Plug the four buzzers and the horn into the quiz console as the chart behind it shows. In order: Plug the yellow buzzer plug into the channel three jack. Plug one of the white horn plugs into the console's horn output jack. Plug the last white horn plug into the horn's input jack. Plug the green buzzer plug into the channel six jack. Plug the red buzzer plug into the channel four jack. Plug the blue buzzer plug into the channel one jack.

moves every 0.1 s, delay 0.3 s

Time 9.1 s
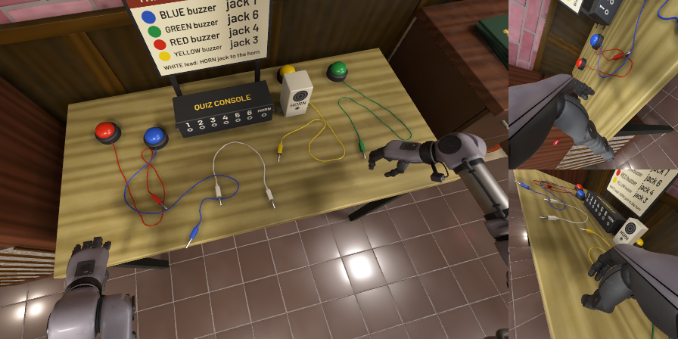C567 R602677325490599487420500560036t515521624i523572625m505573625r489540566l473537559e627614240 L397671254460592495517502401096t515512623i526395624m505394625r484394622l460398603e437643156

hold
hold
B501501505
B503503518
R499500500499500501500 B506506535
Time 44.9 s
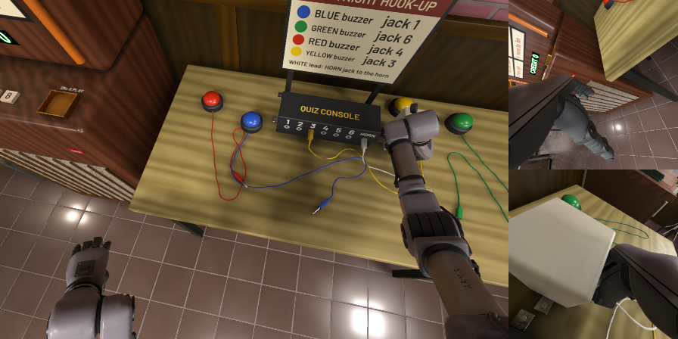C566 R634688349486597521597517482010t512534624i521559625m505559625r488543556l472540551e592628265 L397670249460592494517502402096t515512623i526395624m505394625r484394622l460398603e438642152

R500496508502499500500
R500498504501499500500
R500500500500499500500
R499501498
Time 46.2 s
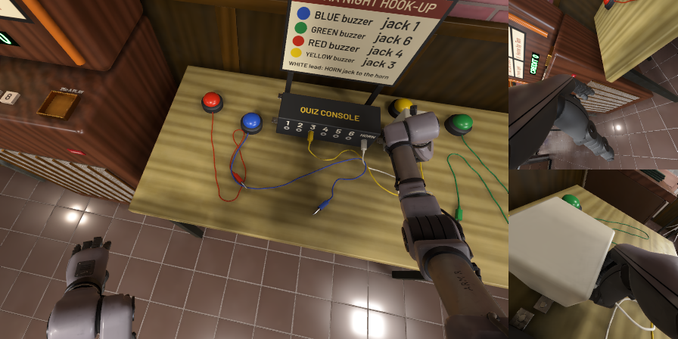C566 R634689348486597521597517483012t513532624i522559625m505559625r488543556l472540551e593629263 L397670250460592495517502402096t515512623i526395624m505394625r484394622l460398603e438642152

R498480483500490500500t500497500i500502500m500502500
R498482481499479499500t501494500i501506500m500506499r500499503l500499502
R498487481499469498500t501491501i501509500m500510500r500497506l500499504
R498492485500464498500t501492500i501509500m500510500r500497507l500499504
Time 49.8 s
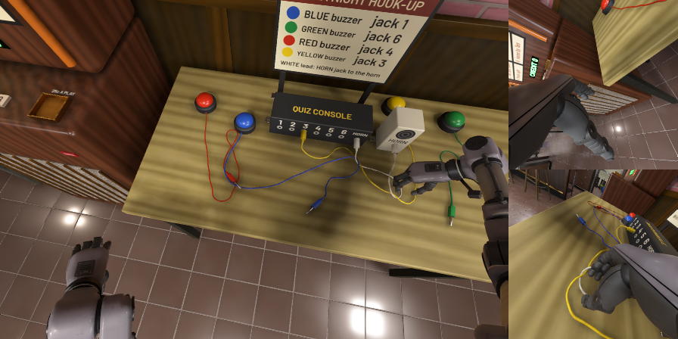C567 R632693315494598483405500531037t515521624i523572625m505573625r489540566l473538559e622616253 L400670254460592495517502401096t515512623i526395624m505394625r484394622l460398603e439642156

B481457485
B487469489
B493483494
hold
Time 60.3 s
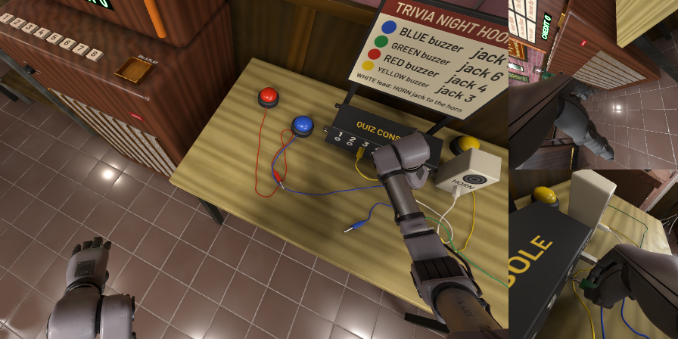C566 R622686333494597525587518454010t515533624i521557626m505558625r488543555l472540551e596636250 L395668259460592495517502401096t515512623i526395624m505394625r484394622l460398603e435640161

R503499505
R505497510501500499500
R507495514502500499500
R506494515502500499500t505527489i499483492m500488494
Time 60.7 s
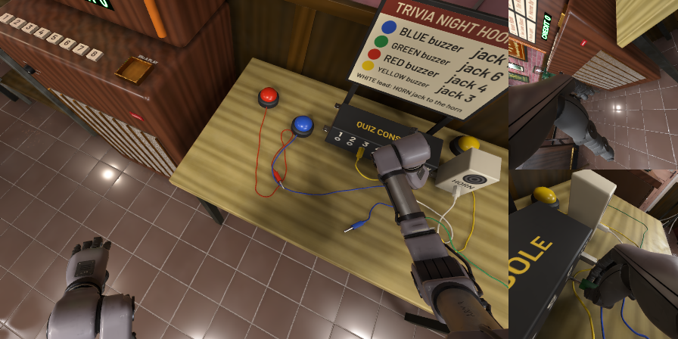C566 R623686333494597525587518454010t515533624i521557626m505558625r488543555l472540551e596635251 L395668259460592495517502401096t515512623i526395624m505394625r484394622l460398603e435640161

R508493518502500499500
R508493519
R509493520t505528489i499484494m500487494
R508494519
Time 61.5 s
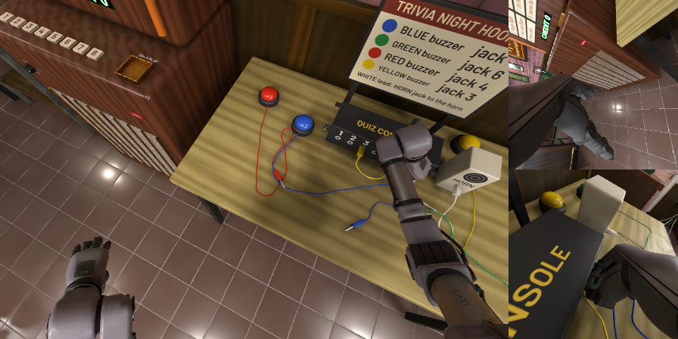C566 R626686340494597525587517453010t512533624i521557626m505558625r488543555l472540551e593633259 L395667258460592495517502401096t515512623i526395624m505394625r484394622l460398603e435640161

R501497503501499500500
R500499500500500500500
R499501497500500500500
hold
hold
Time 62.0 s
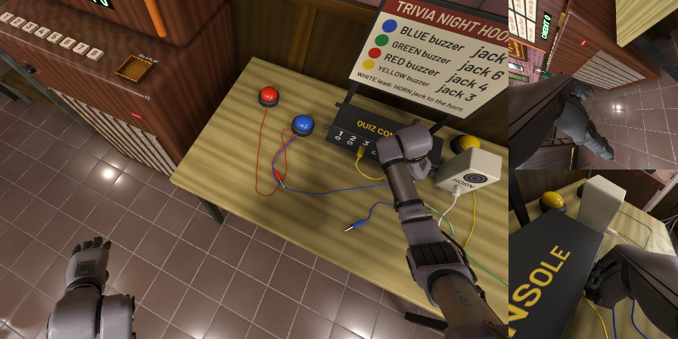C566 R626686339494597525587517454010t512532624i521557626m505558625r488543555l472540551e594633258 L395668259460592495517502401096t515512623i526395624m505394625r484394622l460398603e435640161

Rt504528488
hold
Rt502522492i499488495m500491495
R500500499t501508498i500496499m500497499
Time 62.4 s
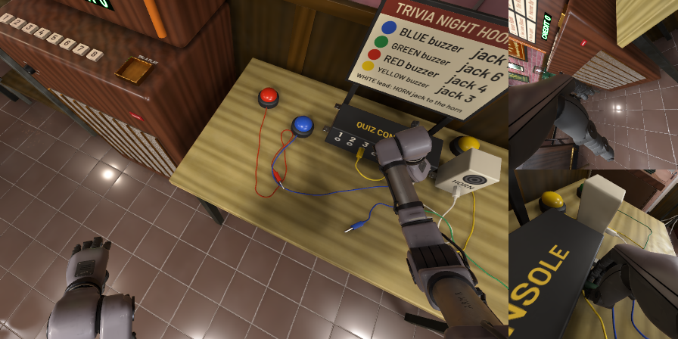C566 R625686338494597525587517454010t513532624i521557626m505558625r488543555l472540551e594634256 L395668259460592495517502401096t515512623i526395624m505394625r484394622l460398603e435640161

R501500500t500499500i500501500m500501500
hold
R499499499i500501500m500501500
R494492496t501500500i500501500m500501500
R487484493500499500500t500498500i500503500m500503500
R476481493499493500500t501494500i501508499m500507499r500499503l500499502
R465483494499486500500i501509499m500506499r500497506l501498505
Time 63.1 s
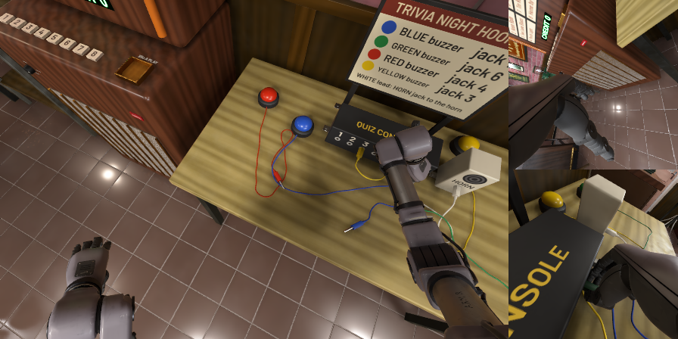C566 R625686339494597525587517454014t513530624i521559626m505560625r488543555l472540551e594634257 L395668259460592495517502401096t515512623i526395624m505394625r484394622l460398603e435640161

R462488495499475499500t501497500i501506499r500498507l501498507
R464493496499466499500t501500500i500502500m500502500r500498506
R467495498500461499500r500500505l500500504
R468496500500459499500m500499500r500500503
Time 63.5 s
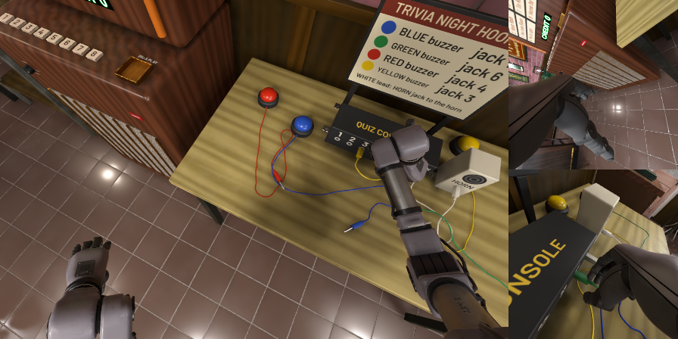C566 R614678336491597523593517466028t514525624i522568625m505568625r488541559l473538554e592637250 L395668259460592495517502401096t515512623i526395624m505394625r484394622l460398603e435640161

R469497500500459499500r500500502
R469498500501461499500
R468499501501460499500
R468500501501460499500
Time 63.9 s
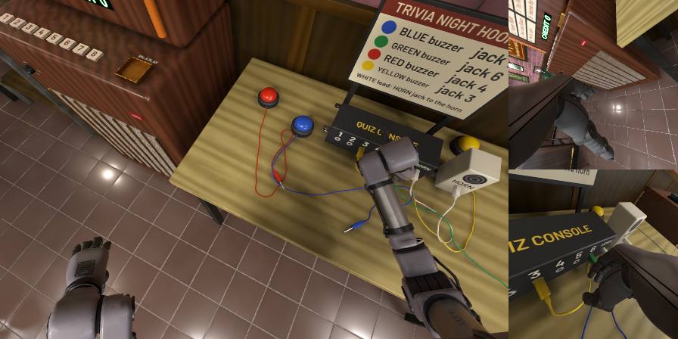C566 R602677335483597516598515514028t515526624i522568625m505568625r489540565l473538559e591640242 L395668259460592495517502401096t515512623i526395624m505394625r484394622l460398603e435640161

R468500501501460499500
R468500501501460499500
R468501501501460500500
R467501502502460500500
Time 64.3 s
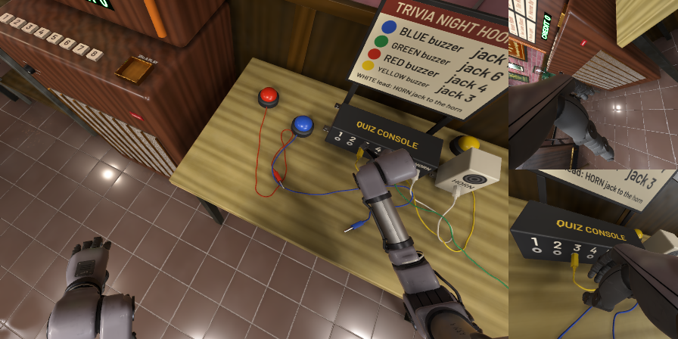C566 R587676335479598504571512570027t515526624i522568625m505568625r489540566l473538559e591642234 L395668259460592495517502401096t515512623i526395624m505394625r484394622l460398603e435640161

R468502502502460500500
R467502502502460501500
R467502502501459501500
R467503502501460501500
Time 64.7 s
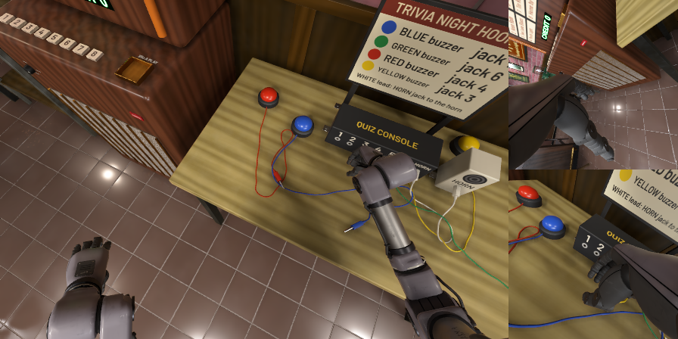C566 R575676334481598496528510595027t515526624i522568625m505568625r489540566l473538559e592642233 L395668259460592495517502401096t515512623i526395624m505394625r484394622l460398603e435640161

R467503502501460501500
R467504502501459502500
R468504502501460502500
R467504502501460502500
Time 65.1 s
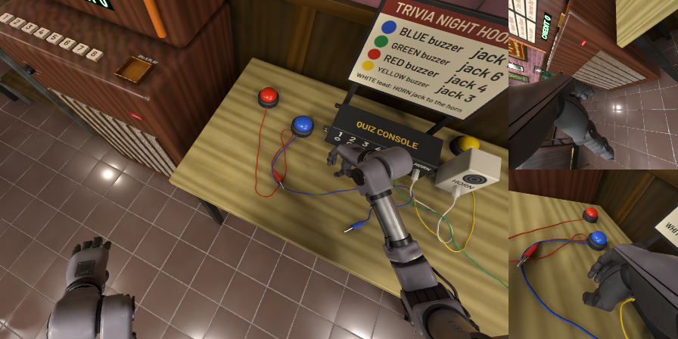C566 R562677335486598488472508596027t515526624i522568625m505568625r489540566l473538559e590642238 L395668259460592495517502401096t515512623i526395624m505394625r484394622l460398603e435640161

R466505501501460502500
R467505501501459502500
R468506502501460501500
R468506502500460501500
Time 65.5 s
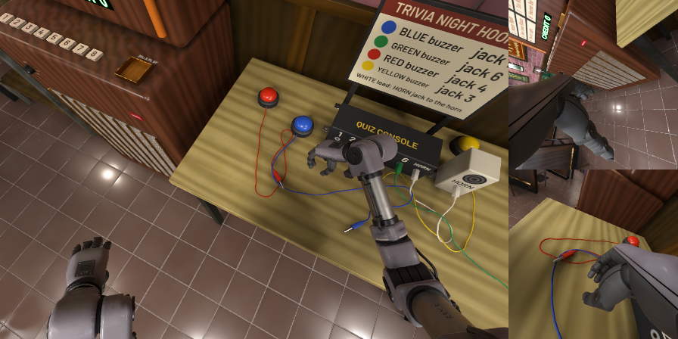C566 R547679335493598483420505559027t515526624i522568625m505568625r489540566l473538559e577641253 L395668259460592495517502401096t515512623i526395624m505394625r484394622l460398603e435640161

R467507501500460502500
R468508501500460502500
R470510502500464501500
R472511502500470501500
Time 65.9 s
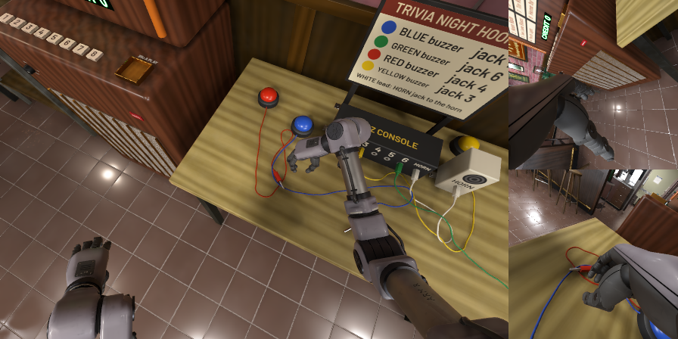C566 R535682336500598482401503514027t515526624i522568625m505568625r489540566l473538559e565639264 L395668259460592495517502401096t515512623i526395624m505394625r484394622l460398603e435640161

R478513500500481501500
R484514500500491500500
R491510499
hold
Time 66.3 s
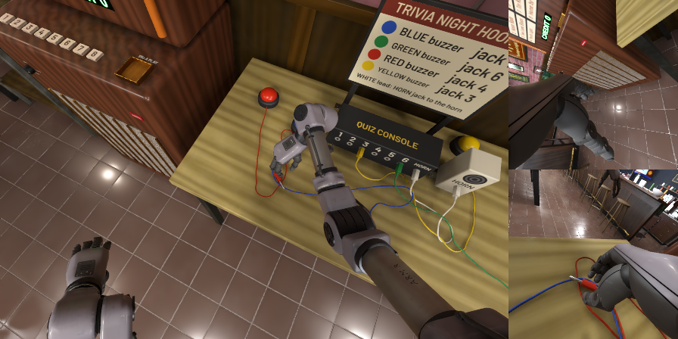C566 R522686336507598484408500460027t515526624i522568625m505568625r489540566l473538559e545627279 L395668259460592495517502401096t515512623i526395624m505394625r484394622l460398603e435640161

hold
hold
hold
R501506501498501499500
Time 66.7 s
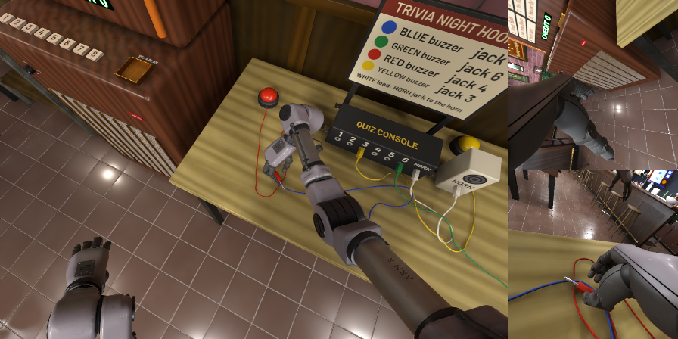C566 R518689336508598484410500456027t515526624i522568625m505568625r489540566l473538559e543626281 L395668259460592495517502401096t515512623i526395624m505394625r484394622l460398603e435640161

R501512501497501498500
R501513501498501499500
R500511500
R501509500
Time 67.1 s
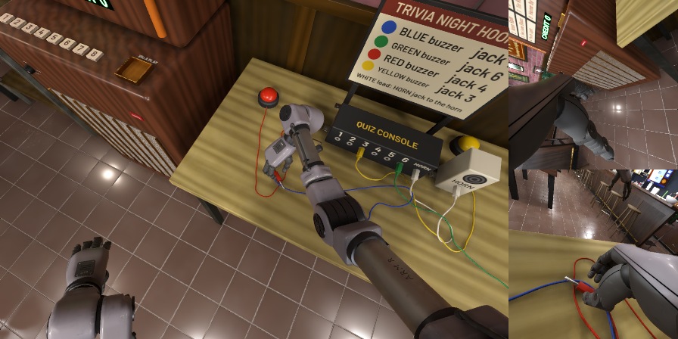C566 R519691336509598482410500456027t515526624i522568625m505568625r489540566l473538559e542624283 L395668259460592495517502401096t515512623i526395624m505394625r484394622l460398603e435640161

R500507500
hold
hold
hold
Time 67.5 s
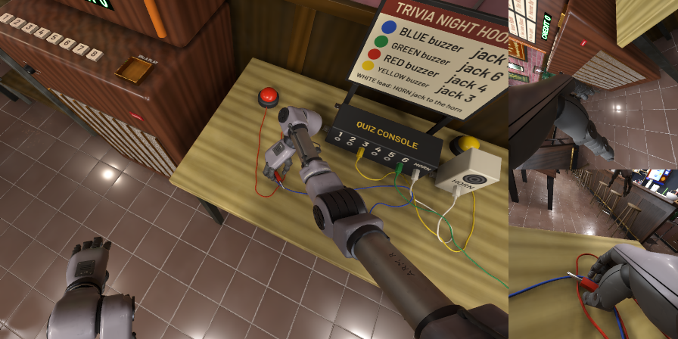C566 R519695336509598481410500457027t515526624i522568625m505568625r489540566l473538559e542622285 L395668259460592495517502401096t515512623i526395624m505394625r484394622l460398603e435640161

Rt500503500i500496500m500497500
R499500500t500504500i500495500m500495500
R498500499t500504500i500495500
R498500499t500504500i499495500m500495500
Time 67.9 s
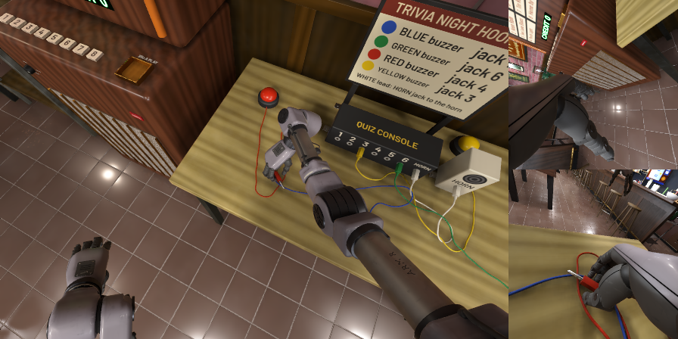C566 R519696336509598482410500457026t515526624i522568625m505567625r489540566l473538559e542622285 L395668259460592495517502401096t515512623i526395624m505394625r484394622l460398603e435640161

Rt500503500i499495500m500495500
R499500500t500503500i499494500m500495500
R499500500t500504500i499494500m500495500
Rt500499500i500499500m500494500
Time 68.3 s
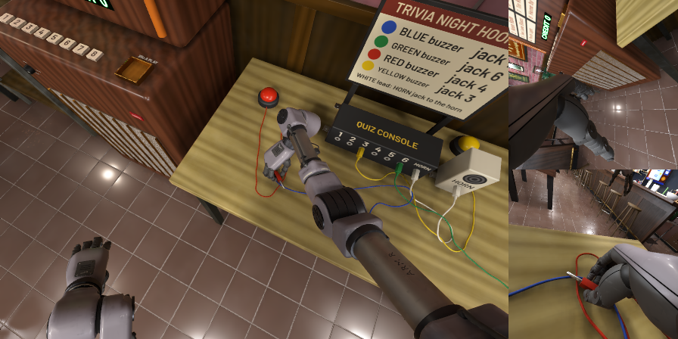C566 R518696336509598482410500457016t515531624i522562626m505562625r489540566l473538559e542622284 L395668259460592495517502401096t515512623i526395624m505394625r484394622l460398603e435640161

Rm500496500
Rt501513496i499492497m500494497r500500499l500500499
Rt502525492i499486495m500490494r500500497l500500497
Rt503533487i499482493m500486491
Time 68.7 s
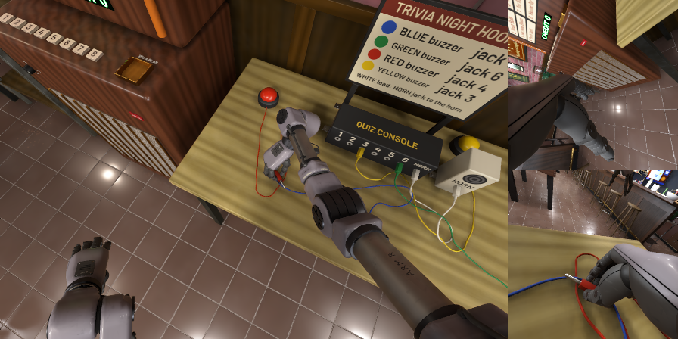C566 R518696336509598482410500457014t515529625i521559626m505558626r489540566l473538559e541622284 L395668259460592495517502401096t515512623i526395624m505394625r484394622l460398603e435640161

Rm500486492r500500497
R501499500r500500497l500500498
R504494498l500500498
R509488496500501500500r500500497l500500498
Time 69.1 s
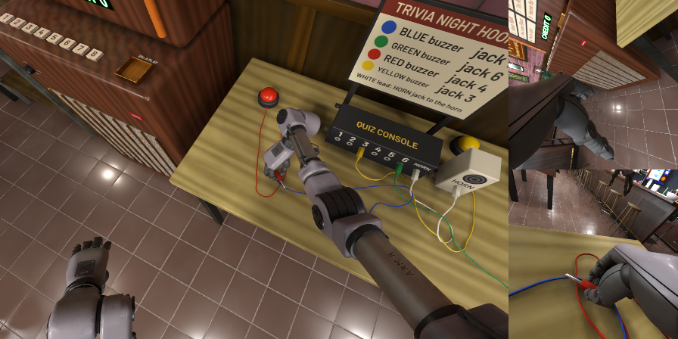C566 R518696336509598482410500457010t514532624i521557626m505557625r489540563l473538556e542622284 L395668259460592495517502401096t515512623i526395624m505394625r484394622l460398603e435640161

R517485494500504500500r500501497l500501498
R525485492500509500500
R532487490501518500500m500485492r500501498l500501498
R535490489502526501500
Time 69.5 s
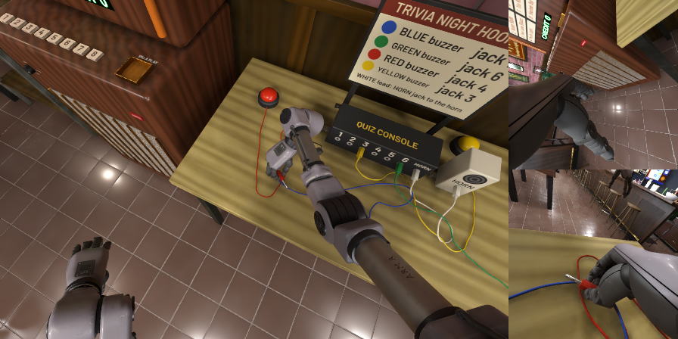C566 R521692335508598482409500459010t514532624i521557626m505557625r489540559l473538554e545627280 L395668259460592495517502401096t515512623i526395624m505394625r484394622l460398603e435640161

R534494490501528501500r500501498l500501498
R530496492501525501500
R524497495501516501500
R518498495500508500500
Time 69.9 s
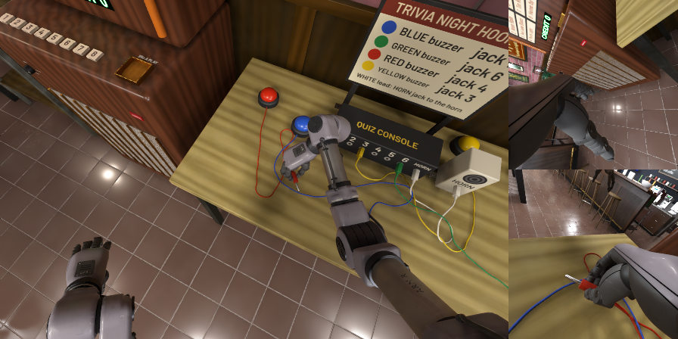C566 R533688331503598482401500484010t514532624i521557626m505557625r488541557l473539552e557636269 L395668259460592495517502401096t515512623i526395624m505394625r484394622l460398603e435640161

R510499498
hold
hold
hold
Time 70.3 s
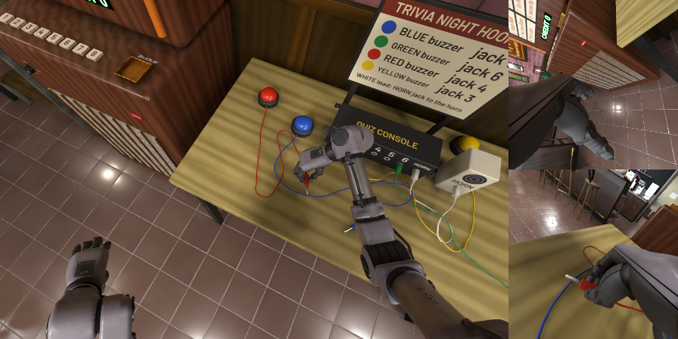C566 R542686329500598483400500504010t514532624i521557626m505557625r488542556l472540551e571640260 L395668259460592495517502401096t515512623i526395624m505394625r484394622l460398603e435640161

R509498498500505500500
R517495496500512500500
R522494495500521499500
R520495496500529499500
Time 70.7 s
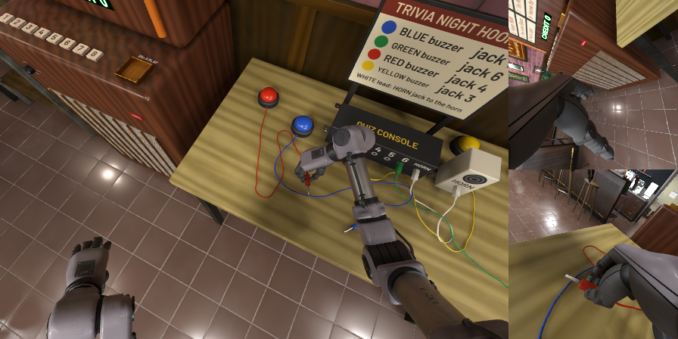C566 R542686329499598482400500505010t514532624i521557626m505557625r488542556l472540551e572640259 L395668259460592495517502401096t515512623i526395624m505394625r484394622l460398603e435640161

R519495496500535499500
R521495496499540498500
R522496496499542498500
R521497497499542499500
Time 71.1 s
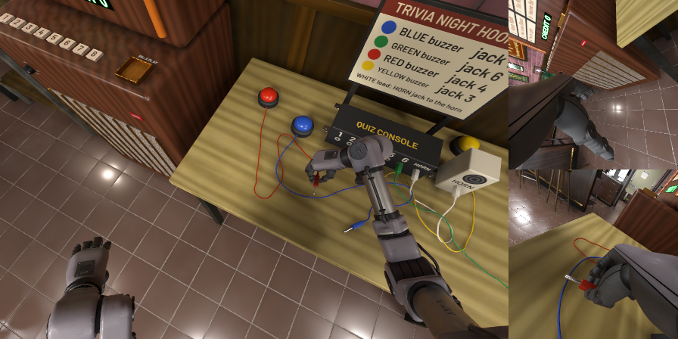C566 R550684327495598483407502537010t513532624i521556626m505557625r488542556l472540551e583641251 L395668259460592495517502401096t515512623i526395624m505394625r484394622l460398603e435640161

R521497498499540499500
R522497498498540499500
R522497498498542499500
R522498499498542499500
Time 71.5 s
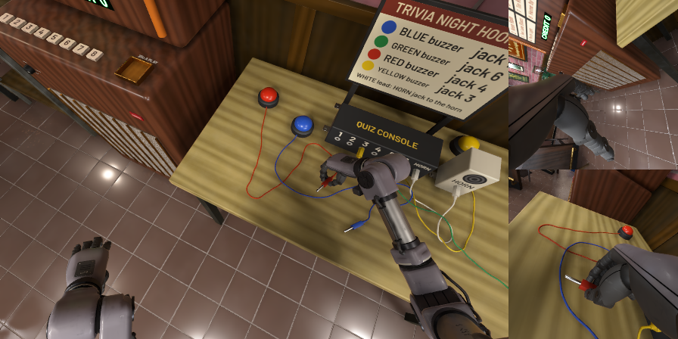C566 R560682326487598487449505586010t513532624i521556625m505557625r488542556l472540551e595640233 L395668259460592495517502401096t515512623i526395624m505394625r484394622l460398603e435640161

R521499500498542499500
R521499500498541500500
R521500500498541500500
R522500500498542500500
